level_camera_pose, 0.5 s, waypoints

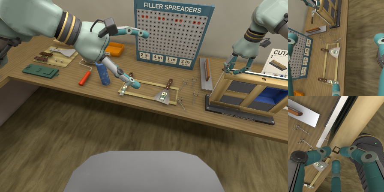R 399 421 484, 0 100 0, -27 0 -96, 21, tips 0 -19 146, 14 9 147, -18 10 147. L -39 250 320, 71 67 22, 20 10 -97, 142, tips 0 82 147, 71 -41 147, -71 -41 147. Base. Head 0 51. Camera 691, 0 79 62, 100 0 0
R600605371500600500473500404021t500500500i500500500m500500500 L490562330571567522520510403142t500500500i500500500m500500500 B500500500 E500500

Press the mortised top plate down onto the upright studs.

R600610371500600500473500404005t500508500i491494500m507495500
